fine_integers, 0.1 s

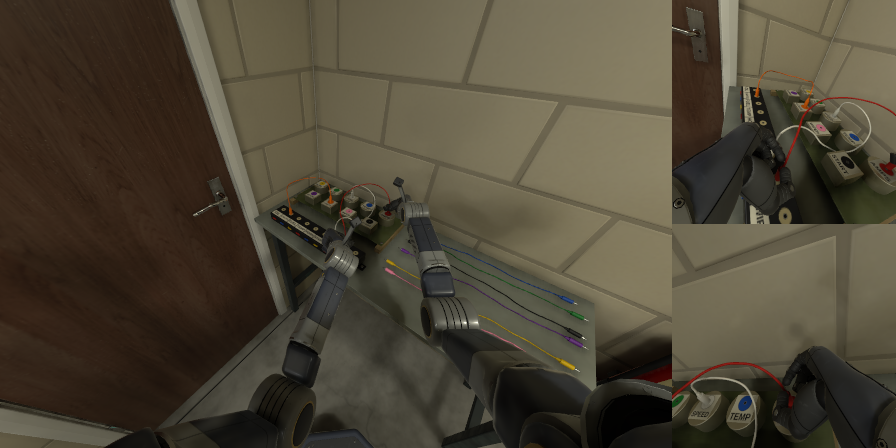R 810 -272 97, 63 45 -63, 58 -82 0, 2, tips 17 34 106, 18 59 108, 7 43 74, -10 40 66, -21 39 59. L 669 -89 72, 55 -55 -63, -71 -71 0, 2, tips 17 -34 107, 18 -59 108, 7 -43 74, -10 -40 66, -21 -39 59. Base. Camera 119 -8 626, 75 -6 -66, -8 -100 0
81039,-27235,9720,-24990,-7942,-11889,180,1731,3421,10611,1820,5901,10788,660,4300,7377,-1003,4013,6586,-2125,3887,5926,66858,-8858,7215,23773,-9825,11345,199,1735,-3426,10658,1829,-5914,10788,666,-4336,7405,-964,-4001,6621,-2144,-3928,5929,0,0,0

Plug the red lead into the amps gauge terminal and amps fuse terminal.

81086,-27230,9586,-24988,-7941,-11893,0,1731,3653,10598,1820,5401,10788,657,4307,7395,-1011,4000,6645,-2161,3897,5896,66978,-8864,7224,23772,-9824,11350,0,1736,-3647,10656,1829,-5414,10788,664,-4341,7421,-968,-3983,6655,-2127,-3932,5944,-4,7,-1
